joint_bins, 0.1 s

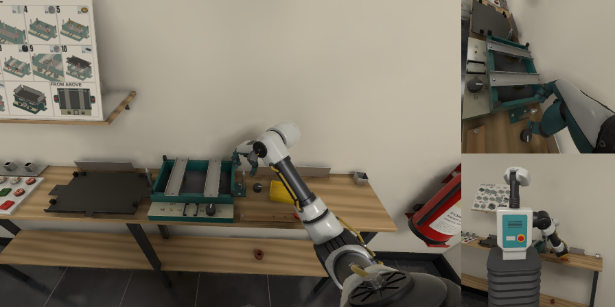R joints 19 32 110 42 -86 -4, 507 -331 146, 3 2 -100, 95 31 4, 49, tips 15 15 124, 24 79 126, 6 79 126, -10 40 66, -22 39 60. Torso joints 391. Base. Head -28 40. Camera 73 -44 662, 67 -35 -65, -46 -89 0

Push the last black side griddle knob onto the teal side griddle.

127 127 126 119 131 139 130 128 128 128 128 128 128 128 128 128 128 128 128 128 128 128 128 128 128 128 128 128
